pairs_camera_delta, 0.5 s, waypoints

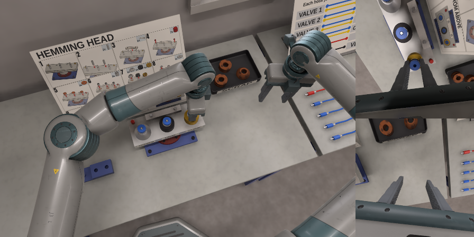R 315 -69 868, -1 37 93, 100 4 -1, 66. L 47 -18 884, -1 38 92, -9 -92 38, 28. Base. Camera 959, 0 -38 -93

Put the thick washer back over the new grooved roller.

R: position x=+0 y=+0 z=+0 rotation rx=+0.0 ry=+0.1 rz=+0.0 | L: position x=+0 y=+4 z=+10 rotation rx=-0.1 ry=+0.0 rz=+0.0 grip=-6 | base forward=+0 left=+0 turn_left=+0.0
